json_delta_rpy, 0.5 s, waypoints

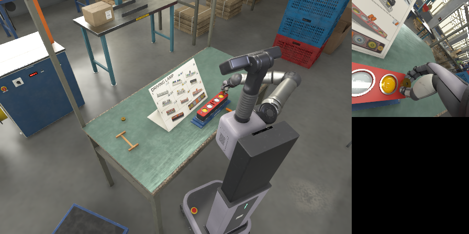R 489 -260 894, -1 0 -100, 97 -25 -1, 20, tips 14 23 104, 20 54 106, 5 55 105, -9 36 47. Base. Camera -434 549 1915, 61 -30 -74, -42 -91 1

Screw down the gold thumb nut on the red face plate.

{"arm": {"position": {"x": 0.9, "y": -2.1, "z": 0.1}, "rotation": {"roll": 0.2, "pitch": -0.7, "yaw": -48.3}, "grip": 0.26, "thumb": {"thumb_x": -0.2, "thumb_y": -1.6, "thumb_z": 0.3}, "index": {"index_x": 0.1, "index_y": 1.4, "index_z": -0.2}, "middle": {"middle_x": 0.0, "middle_y": 1.3, "middle_z": -0.1}, "ring": {"ring_x": 0.5, "ring_y": -0.4, "ring_z": 0.3}}, "base": {"forward": -0.1, "left": 0.1, "turn_left": 0.0}}
